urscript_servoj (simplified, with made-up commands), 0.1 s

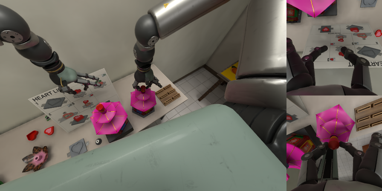R joints 128 29 -124 129 -59 17 -83, 408 -131 1037, -1 1 -100, -4 -100 -1, 23, tips 0 -22 145, 23 96 135, 0 19 146, -23 96 134. L joints 125 37 -120 115 -72 22 80, 485 195 1075, -1 0 -100, -11 99 0, 35, tips 0 27 145, 23 -103 129, 0 -26 147, -23 -102 129. Torso joints 780. Base. Head -20 60. Camera 118 -22 1489, 47 -17 -87, -34 -94 0
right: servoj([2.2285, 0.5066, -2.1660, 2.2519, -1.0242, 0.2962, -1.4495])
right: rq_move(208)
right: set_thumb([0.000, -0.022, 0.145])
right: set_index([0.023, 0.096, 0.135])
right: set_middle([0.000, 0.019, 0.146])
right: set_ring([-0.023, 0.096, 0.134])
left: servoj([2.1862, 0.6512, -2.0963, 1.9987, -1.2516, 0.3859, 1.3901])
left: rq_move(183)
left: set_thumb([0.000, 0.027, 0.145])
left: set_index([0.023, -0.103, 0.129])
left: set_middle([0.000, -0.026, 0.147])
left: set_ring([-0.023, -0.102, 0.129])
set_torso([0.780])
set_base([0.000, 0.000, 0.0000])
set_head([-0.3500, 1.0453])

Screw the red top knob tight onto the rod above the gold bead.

right: servoj([2.2102, 0.5207, -2.1397, 2.2526, -1.0514, 0.2890, -0.9744])
right: rq_move(238)
right: set_thumb([0.000, -0.009, 0.140])
right: set_index([0.023, 0.089, 0.140])
right: set_middle([0.000, 0.002, 0.139])
right: set_ring([-0.023, 0.089, 0.139])
left: servoj([2.1868, 0.6511, -2.0960, 1.9987, -1.2521, 0.3868, 1.3902])
left: rq_move(184)
left: set_ring([-0.023, -0.103, 0.129])
set_base([0.000, 0.000, 0.0002])
